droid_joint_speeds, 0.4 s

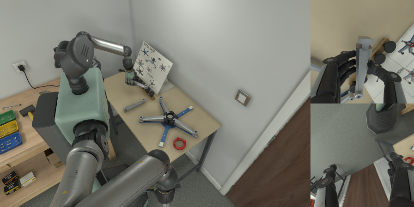R joints 15 122 -11 140 -69 24 53, 307 -410 327, 0 0 -100, 10 100 0, 126, tips 0 -75 145, 23 74 147, 0 74 147, -23 74 147. L joints 82 101 -104 117 -68 -20 -20, 309 566 126, 8 18 -98, 55 81 19, 24, tips 0 20 143, 23 -22 146, 0 -21 146, -23 -21 146. Torso joints 878. Base. Camera 226 -628 1165, 15 65 -74, 97 -23 -1

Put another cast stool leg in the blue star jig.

[0.01, 0.00, 0.00, 0.00, 0.00, 0.00, 0.00, 0.00, 0.000, 0.000, 0.000, 0.000, 0.000, 0.000, 0.000, 0.000, 0.000, 0.000, 0.000, 0.000, -0.08, -0.39, 0.10, 0.29, -0.11, -0.10, -0.03, 0.93, 0.000, 0.000, 0.000, 0.000, 0.000, 0.000, 0.000, 0.000, 0.000, 0.000, 0.000, 0.000, 0.000, 0.000, 0.000, 0.000]
